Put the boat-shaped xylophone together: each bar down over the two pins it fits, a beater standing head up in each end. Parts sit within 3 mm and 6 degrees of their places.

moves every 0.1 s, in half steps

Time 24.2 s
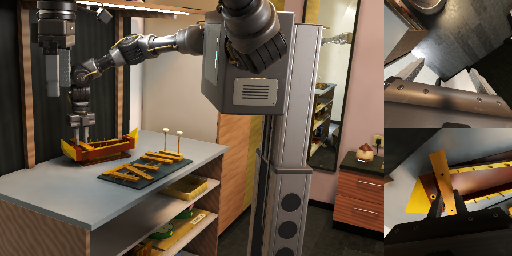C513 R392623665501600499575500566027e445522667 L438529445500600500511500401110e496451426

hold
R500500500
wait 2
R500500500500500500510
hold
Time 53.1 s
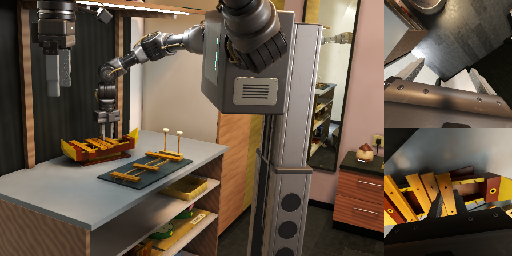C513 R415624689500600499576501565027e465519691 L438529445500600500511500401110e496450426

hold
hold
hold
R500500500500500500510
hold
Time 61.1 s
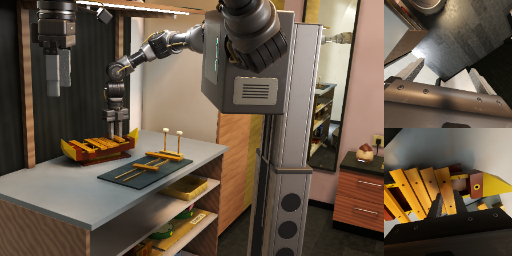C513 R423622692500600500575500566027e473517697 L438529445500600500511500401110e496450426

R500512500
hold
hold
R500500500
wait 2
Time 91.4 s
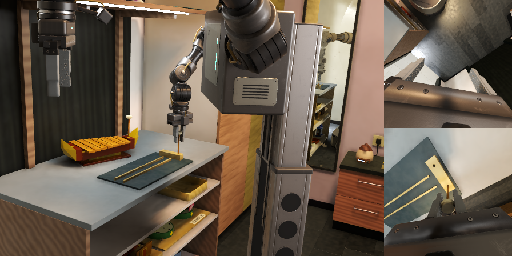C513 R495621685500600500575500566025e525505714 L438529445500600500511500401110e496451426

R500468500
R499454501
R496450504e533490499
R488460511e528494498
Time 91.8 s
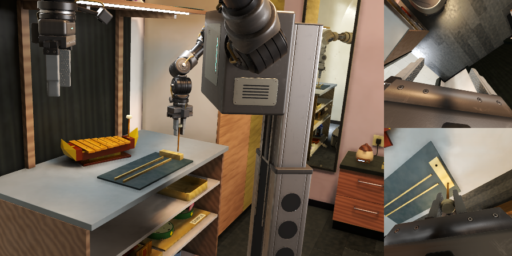C513 R495612685500600500575500566025e531502714 L438529445500600500511500401110e496451426

R481470518
R477480522
R477484519
R486490511
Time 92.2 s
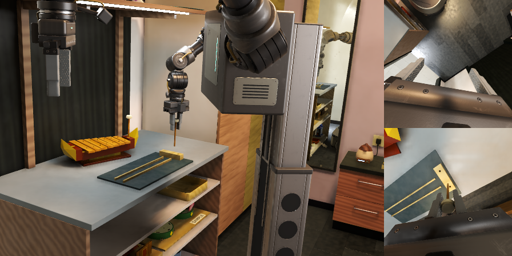C513 R491609689500600500575500566025e533502714 L438529445500600500511500401110e496450426

R496496504
hold
hold
hold
R479498495
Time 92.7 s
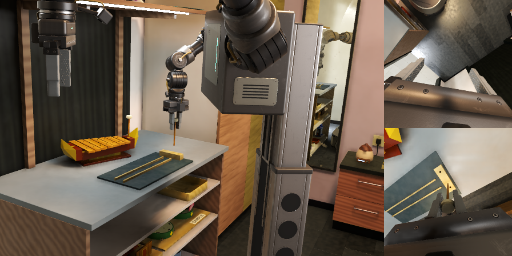C513 R490608689500600500575500566025e533502714 L438529445500600500511500401110e496451426

R455494487
R424488478500502500500
R403486470
R389484467501504499500
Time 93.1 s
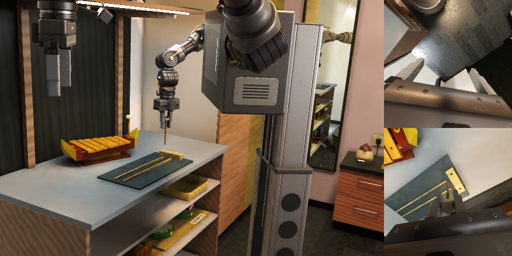C513 R477606686500600500576500565025e521505714 L438529445500600500511500401110e496450426

R385482466
R386482467500504500500
R389482467
R388484466500504500500
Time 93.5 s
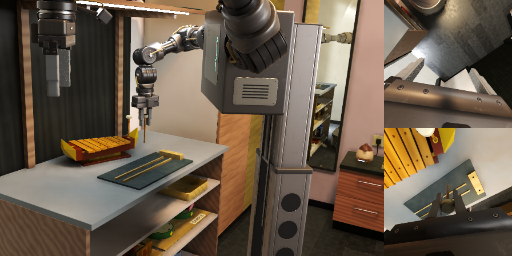C513 R455603679500600500577500563025e500510710 L438529445500600500511500401110e496450426

R386484467e396506463
R386486467501504501500
R386484467
R389488464500504500500e401492445
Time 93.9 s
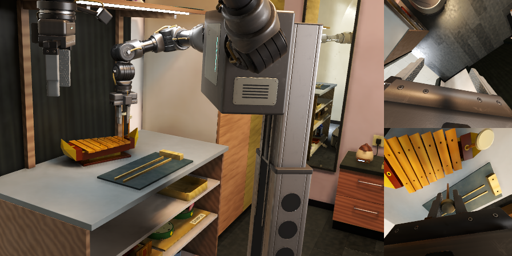C513 R432600672500600500579500561025e480511702 L438529445500600500511500401110e496450426

R388490466e398476436
R386494467501504501500e400472429
R386496467e406478424
R389500467501504501500e412490415
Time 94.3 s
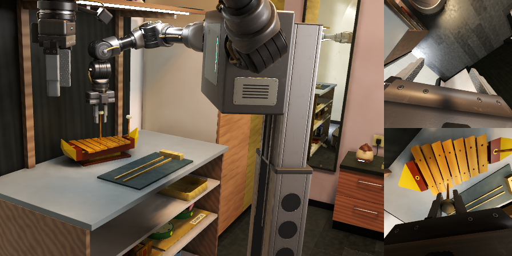C513 R409599666501600500580499560025e460507688 L438529445500600500511500401110e496451426

R391502469
R398506470
R416508475501502501500
R445514483
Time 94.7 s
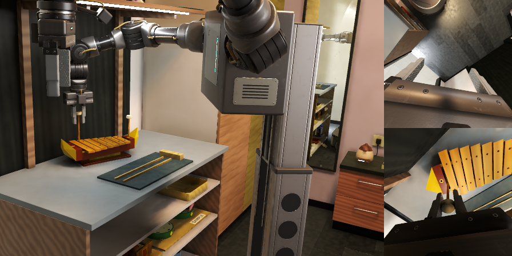C513 R389599660500600500581499558025e445508669 L438529445500600500511500401110e496451426

R473518492500502500500
R492514500
hold
hold
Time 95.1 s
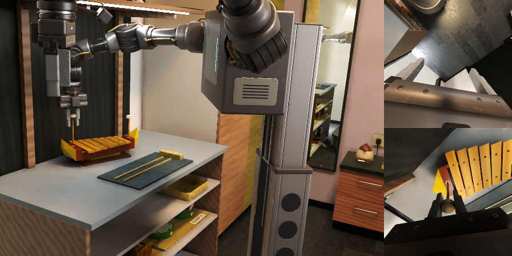C513 R385602659500600500582499558025e442510664 L438529445500600500511500401110e496451426

hold
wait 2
R500500500
hold
hold
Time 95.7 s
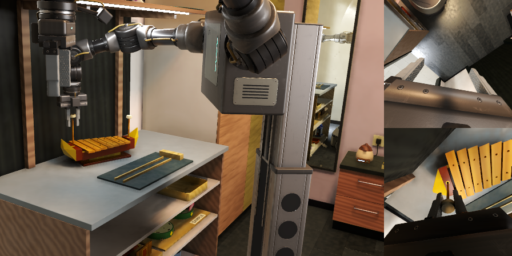C513 R385602659500600500582499558025e442510664 L438529445500600500511500401110e496451426

hold
R500504500
R500508500
R500512500
R500514500
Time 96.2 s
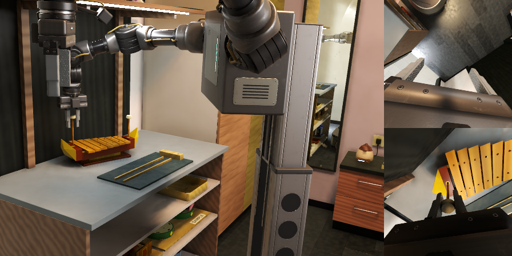C513 R385603659500600500582499558025e442511663 L438529445500600500511500401110e496451426

R500514500
R500512500
R500508500
hold
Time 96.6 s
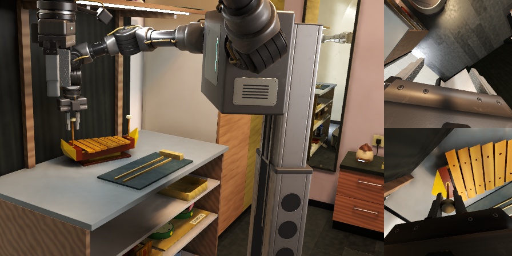C513 R385606659500600500582499558025e441513663 L438529445500600500511500401110e496451426

hold
R500500500
hold
R501506501
R504516499501500501500
R504522499500500503500
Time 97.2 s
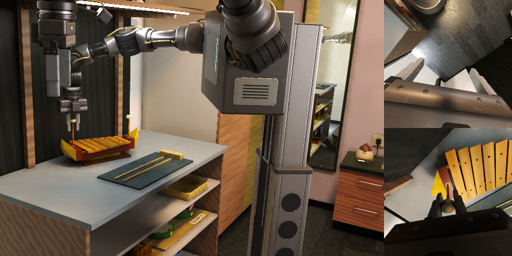C513 R386607659500600501582500558025e442514663 L438529445500600500511500401110e496451426

R504520499
R503512503
R501506501
hold
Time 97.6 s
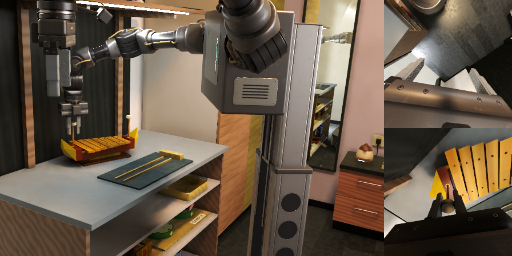C513 R386610659499600500582501558025e442515664 L438529445500600500511500401110e496451426

hold
hold
R501500501500500500528
hold
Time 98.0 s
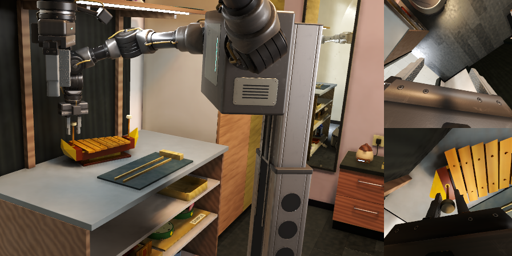C513 R386610659499600500582501558038e442515664 L438529445500600500511500401110e496451426

hold
hold
hold
hold
R506498492
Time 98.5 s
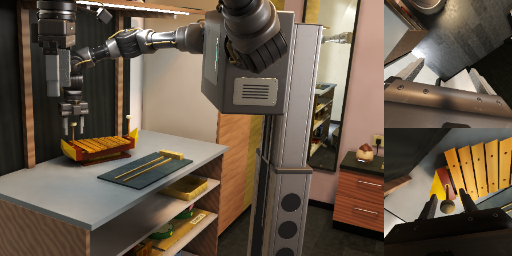C513 R386610659499600500582501558053e442515664 L438529445500600500511500401110e496451426

R516496479
R528486463
R538472447
R537450451500500500527
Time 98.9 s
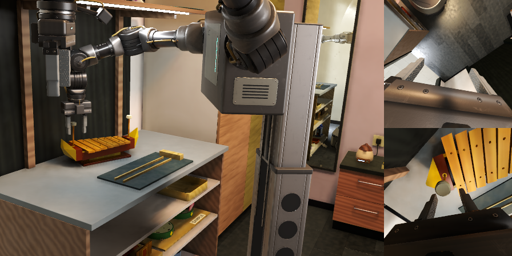C513 R392607651499600500582501558053e445513668 L438529445500600500511500401110e496451426

R526424470e509446524
R516420488e507436513 Le500500500
R510432496e507444510
R507458499e504464504
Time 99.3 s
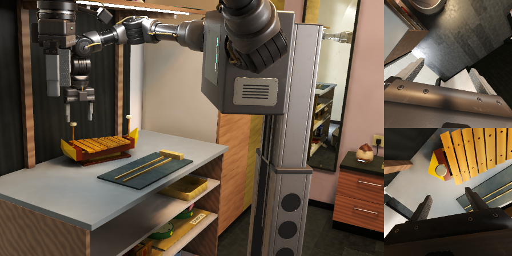C513 R395593648498600501582501558080e447503672 L438529445500600500511500401110e496450426

R503482500
hold
hold
hold
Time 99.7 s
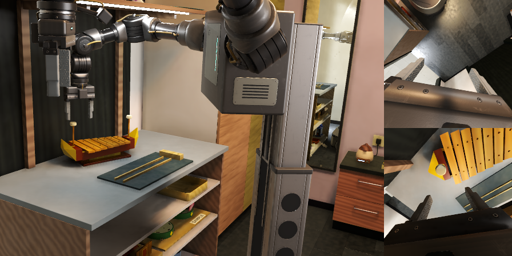C513 R395591648499600500582501558080e447501672 L438529445500600500511500401110e496451426

hold
hold
hold
hold
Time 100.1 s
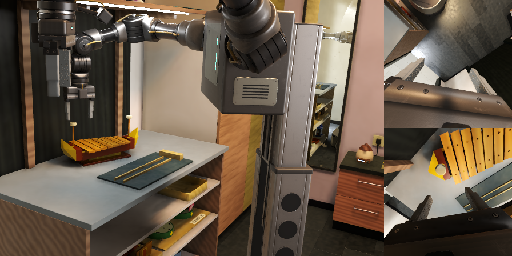C513 R395591648499600500582501558080e447501672 L438529445500600500511500401110e496451426

hold
hold
hold
hold
